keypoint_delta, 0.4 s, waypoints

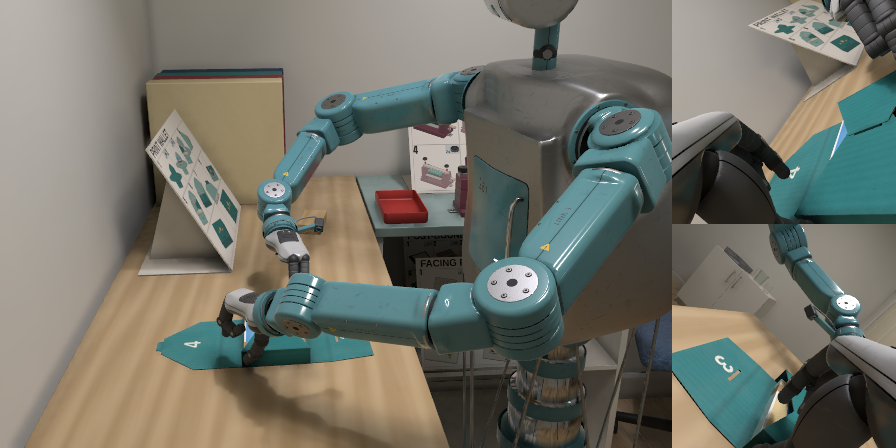R -66 555 1125, 9 91 -41, 21 -42 -88, 29, tips 15 16 124, 15 76 126, 7 44 74. L -157 553 982, -30 91 30, 64 42 -64, 28, tips 14 -17 124, 15 -77 125, 6 -43 74. Base. Camera 590, 0 34 94, 100 0 0

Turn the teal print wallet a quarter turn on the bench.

R536500474502498497500502505t500502500i500500500m500500500 L464500526496499502502502496t501499500i500500500m500500500 B500500500
